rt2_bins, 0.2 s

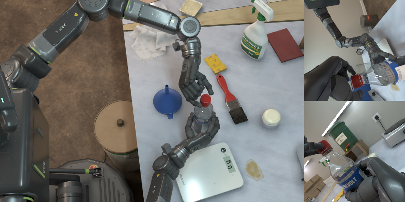R 591 117 112, 27 96 -9, 95 -25 18, 56, tips 15 17 124, 20 89 127, 4 87 125, -13 85 122, -27 83 111. L 595 123 238, 54 -64 -54, 76 65 -1, 26, tips 15 -19 124, 15 -76 125, 6 -44 75, -10 -40 66, -21 -39 59. Camera 427 -381 1231, 0 46 -89, 99 -13 -7

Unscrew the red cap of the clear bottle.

0 128 128 128 128 128 128 146 128 128 128 128 128 128 128 128 128 128 128 128 128 128 128 129 128 128 128 128 128 199 128 126 128 128 130 128 128 128 128 128 128 128 128 128 128
